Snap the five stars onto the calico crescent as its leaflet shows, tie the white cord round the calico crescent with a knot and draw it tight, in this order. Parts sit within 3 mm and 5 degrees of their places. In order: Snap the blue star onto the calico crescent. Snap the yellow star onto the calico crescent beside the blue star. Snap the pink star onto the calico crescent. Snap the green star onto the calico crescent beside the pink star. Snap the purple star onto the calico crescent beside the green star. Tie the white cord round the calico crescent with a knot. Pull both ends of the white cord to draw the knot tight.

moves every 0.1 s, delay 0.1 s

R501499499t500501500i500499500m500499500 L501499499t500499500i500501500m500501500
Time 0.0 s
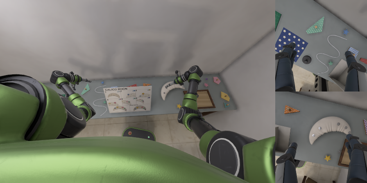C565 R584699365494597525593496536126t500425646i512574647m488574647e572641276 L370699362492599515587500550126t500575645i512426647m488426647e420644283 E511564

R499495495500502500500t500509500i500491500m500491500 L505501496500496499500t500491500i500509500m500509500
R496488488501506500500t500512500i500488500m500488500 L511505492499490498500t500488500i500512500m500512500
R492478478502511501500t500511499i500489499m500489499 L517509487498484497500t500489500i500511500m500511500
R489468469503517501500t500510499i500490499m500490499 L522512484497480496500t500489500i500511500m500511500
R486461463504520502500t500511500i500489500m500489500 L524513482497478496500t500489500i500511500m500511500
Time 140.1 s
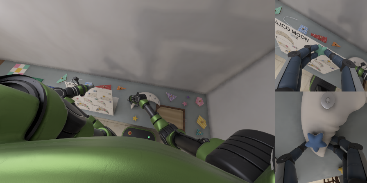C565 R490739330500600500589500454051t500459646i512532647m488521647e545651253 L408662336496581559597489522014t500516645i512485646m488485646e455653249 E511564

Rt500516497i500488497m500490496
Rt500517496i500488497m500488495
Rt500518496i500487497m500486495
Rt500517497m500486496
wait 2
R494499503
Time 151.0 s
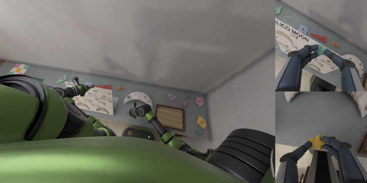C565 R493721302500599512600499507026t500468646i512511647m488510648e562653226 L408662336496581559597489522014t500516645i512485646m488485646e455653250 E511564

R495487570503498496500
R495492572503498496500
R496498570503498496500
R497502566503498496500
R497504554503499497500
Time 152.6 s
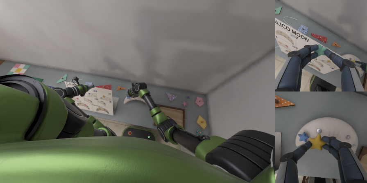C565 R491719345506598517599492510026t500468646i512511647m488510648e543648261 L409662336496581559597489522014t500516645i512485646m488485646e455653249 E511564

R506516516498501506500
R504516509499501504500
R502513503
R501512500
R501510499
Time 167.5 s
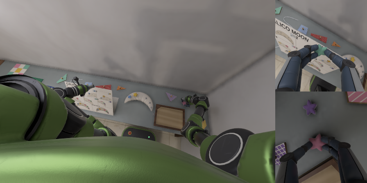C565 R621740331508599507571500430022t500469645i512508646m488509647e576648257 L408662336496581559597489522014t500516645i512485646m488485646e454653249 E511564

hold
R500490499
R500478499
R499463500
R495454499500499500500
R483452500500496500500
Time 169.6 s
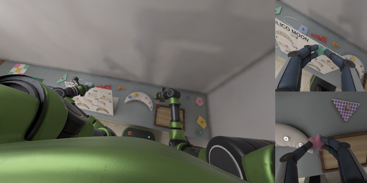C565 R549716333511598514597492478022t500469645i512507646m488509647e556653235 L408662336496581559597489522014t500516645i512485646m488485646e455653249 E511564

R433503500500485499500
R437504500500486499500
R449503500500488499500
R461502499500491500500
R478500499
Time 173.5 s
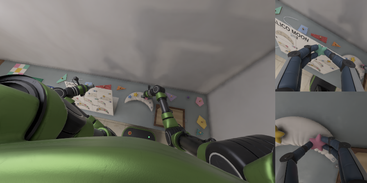C565 R524727342501599514600499499022t500470644i512508646m488510647e553651251 L408662336496581559597489522014t500516645i512485646m488485646e455653249 E511564

Rm500485493
Rt500518495i500487494
Rm500486494
Li500513494m500512495
R501501500
R501505499i500488494
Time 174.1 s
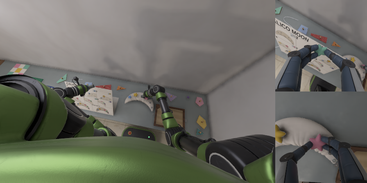C565 R524726342502599513600498499022t500470644i512508646m488510647e553652251 L408662336496581559597489522014t500516645i512485646m488485646e455653249 E511564

R501507499
R500506499t500517495
hold
hold
hold
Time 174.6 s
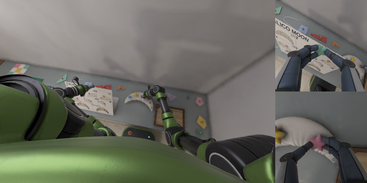C565 R524728342501599514600499499022t500471644i512509646m488510647e553652252 L408662336496581559597489522014t500516645i512485646m488486646e455653250 E511564

Rt500510498i500492497m500491496
Rt500502500i500498500m500498500
Rt500499500i500501500m500501500
Rt500497500i500502500m500502500
Rt500496500i500503499m500503499
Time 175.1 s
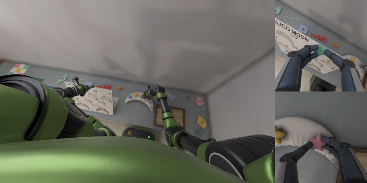C565 R524728343501599514600499499024t500470644i512510647m488512648e553651252 L408662336496581559597489522014t500516645i512485646m488486646e455653250 E511564

Rt500493501i500509500m500508500
Rt500490501i500523500m500522499
Rt500494501i500525500m500524499
Rt500499500i500523499m500522498
Rt500503500i500515499m500515499
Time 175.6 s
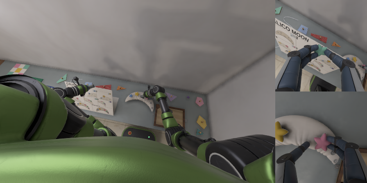C565 R524728342502599513600498499050t500460645i512527646m488528646e553651252 L408662336496581559597489522014t500516645i512485646m488486646e455653249 E511564

hold
Rt500503500i500504500m500503500
Ri500501501m500499501
Rt500503500i500498501m500497501
Ri500496501m500495501
Ri500495501m500494501
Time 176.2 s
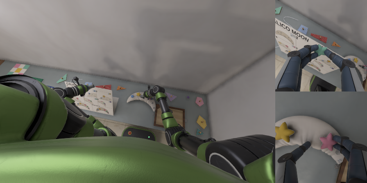C565 R524728342502599513600498499058t500464645i512539646m488540646e553651252 L408662336496581559597489522014t500516645i512485646m488486646e455653249 E511564

Rt500502500i500494501m500493501
Rt500503500i500494501m500492501
Ri500494501m500492500
Ri500495501m500493500 Li500512495
Ri500495500m500494499
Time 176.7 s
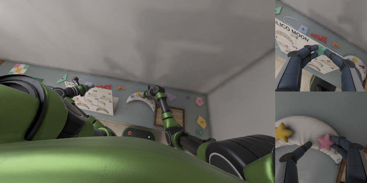C565 R524728342502599514600498499048t500468645i512533647m488533647e553651252 L408662336496581559597489522014t500516645i512485646m488486646e455653249 E511564

Ri500496500m500494500
hold
hold
hold
R497501499m500497499
R493501499i500499500
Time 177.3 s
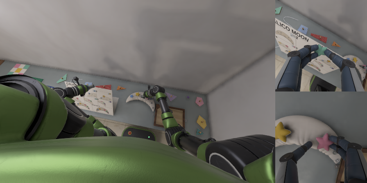C565 R524728342502599514600498499045t500468645i512530647m488530647e553651252 L408662336496581559597489522014t500516645i512485646m488486646e455653249 E511564

R491501499m500498499
R491501499
R494501499i500501500
Rm500499500
R498501499m500500501
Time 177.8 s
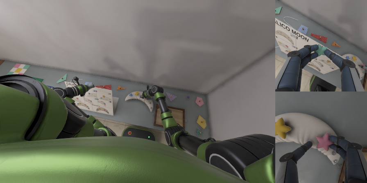C565 R521728342502599514600498499045t500468645i512531647m488529646e553651252 L408662336496581559597489522014t500516645i512485646m488486646e455653249 E511564

Rm500500501
Rm500499500
Rm500499499
Rm500510500
Rm500512500
Rm500513501
Rm500512500
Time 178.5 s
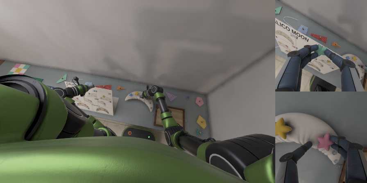C565 R521728342502599514600498499049t500468645i512532647m488537647e553651252 L408662336496581559597489522014t500516645i512485646m488486646e455653249 E511564

Rm500502500
Rm500496499
hold
Rm500496500
hold
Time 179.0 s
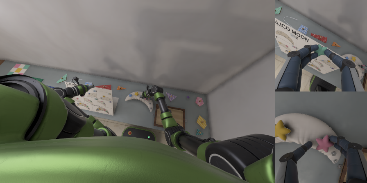C565 R521728342502599513600498499051t500468645i512531647m488541646e553651252 L408662336496581559597489522014t500516645i512485646m488486646e455653249 E511564

hold
R503493499t500502500i500498500m500492500
R504485499t500501500i500499500m500499500
R505472499t500506499i500495499m500496499
R505463499t500513497i500490498m500492499
R511458499501503500500t500516496i500488497m500488498
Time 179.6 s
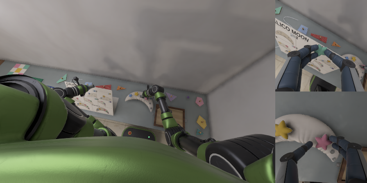C565 R521725342502599514600498499046t500470645i512529646m488537647e553652251 L408662336496581559597489522014t500516645i512485646m488486646e455653249 E511564

R521460499502507499500t500496501i500503501m500498500
R539470498503513499500m500499501
R554480498505518499500
R565488498506521498500
R569492498506523498500
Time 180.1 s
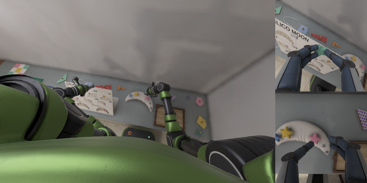C565 R532710342504599516599498488040t500472645i512527647m488530647e555653245 L408662336496581559597489522014t500516645i512485646m488486646e455653249 E511564

R570494497506523498500
R570494498507524498500
R568494498507523497500
R565495498507522497500
R554496498505518498500
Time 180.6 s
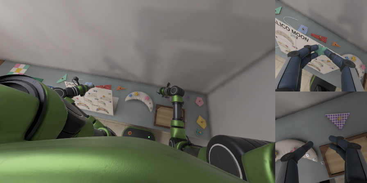C565 R560708342512597523590499457041t500470645i512528647m488529647e556653236 L408662336496581559597489522014t500516645i512485646m488486646e455653249 E511564

R541497498504514498500
R524498499
hold
R503499499
hold
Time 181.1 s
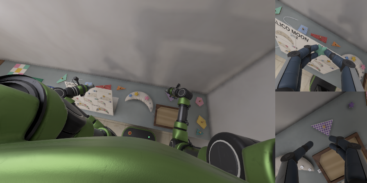C565 R576707342518595525581500441041t500470645i512528647m488529647e556653235 L408662336496581559597489522014t500516645i512485646m488486646e455653249 E511564

hold
hold
B500499500
B498492500
B495478499
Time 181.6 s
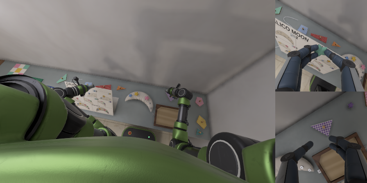C565 R576706342519595525581500441041t500470645i512528647m488529647e556653235 L409662336496581559597489522014t500516645i512485646m488486646e455653249 E511564

B491462499
B489451498
B487445498
B487445498
Li500511496 B489451499
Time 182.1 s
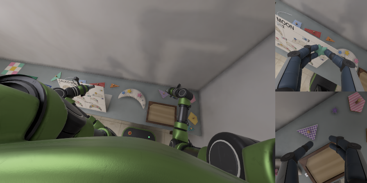C565 R576707341518595525581500441041t500470645i512528647m488529647e553653236 L409661336496581559597489522014t500516645i512485646m488486646e452653250 E511564

B492462499
B495477499
hold
hold
hold
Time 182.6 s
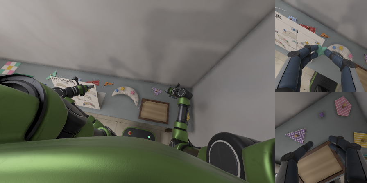C565 R575707342518595525581500441041t500470645i512528647m488529647e554653235 L407661337496581559597489522014t500516645i512485646m488486646e453653250 E511564

hold
hold
hold
hold
hold
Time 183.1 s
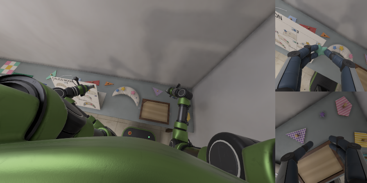C565 R576706342519595525581500441041t500470645i512528647m488529647e555653235 L408662336496581559597489522014t500516645i512485646m488486646e454653250 E511564

hold
R503503504499507501500t500501500i500499500m500499500 L505502499494500498500
R509508508499514502500 L514504499488499496500
R514512512498520503500 L524506499483499496500
R517513514498523504500 L529507500482498497500
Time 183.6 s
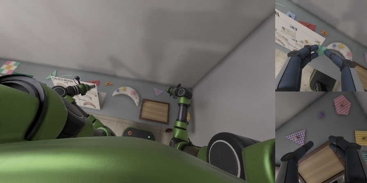C565 R578708343519596522575500434040t500471645i512528647m488529647e557653236 L411663336498585552596488523014t500516645i512485646m488486646e454653250 E511564

R517514515498524504500 L531508500483498498500
R517514515498525504500 L530508500485498499500
R516514514498524503500 L529508500485499499500
R516513515498524503500 L528508500485499500500
R516515515499524503500 L527509500487499501500
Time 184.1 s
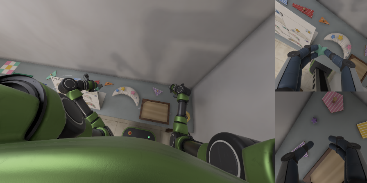C565 R584714349520597512549501413040t500471645i512528647m488528647e558653244 L423667336499595531596492528014t500516645i512485646m488486646e451653250 E511564

R517515517499524504500 L527509499489499502500
R518518518499524504500 L527509499490499502500
R519520520499524504500 L528508499490500502500
R520524523499524505500 L528509499491500503500
R520527525499524505500 L527509499492500503500
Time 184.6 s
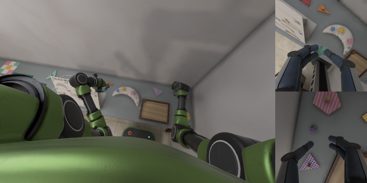C565 R592722357516599503517500401040t500471645i512528647m488528647e561651254 L434670336496599515595500530014t500516645i512485646m488486646e449653250 E511564

R518526524500521505500 L526510499494499504500
R515521520500516504500 L526510499495499504500
R509513512500510502500 L526511499499498504500
L526511498502498503500
L526512497504498503500
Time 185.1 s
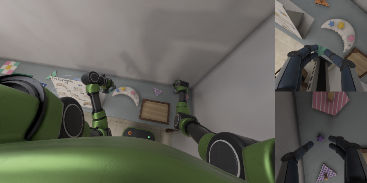C565 R598731365510599498492499400040t500471645i512528647m488528647e566645269 L445675335490599507595508531014t500516645i512485646m488486646e448653249 E511564

R500499499 L526513497505498502500
L528515498506497501500
L531518499506497500500
L538523500505495499500
L544529499503494497500
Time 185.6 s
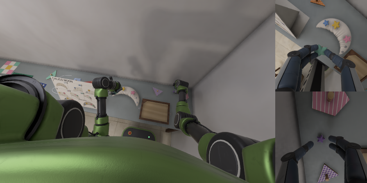C565 R598731365511599499491499400040t500471645i512528647m488528647e567645271 L456681336487598513593508535014t500516645i512485646m488486646e448652241 E511564

L550535500499492496500
L552539500494492494500
L554541501488491493500
L554542502484491493500
L554543503483491494500
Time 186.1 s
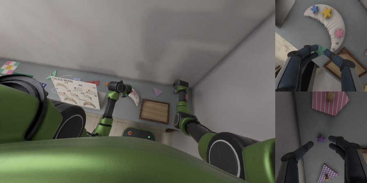C565 R598731365511599499491500400040t500471645i512528647m488528647e567645271 L477696336491599505589506545014t500516645i512485646m488486646e444652241 E511564

L552544503484493495500
L548546503488495496500
L541546503492497497500
L531540503496498498500
L522530503
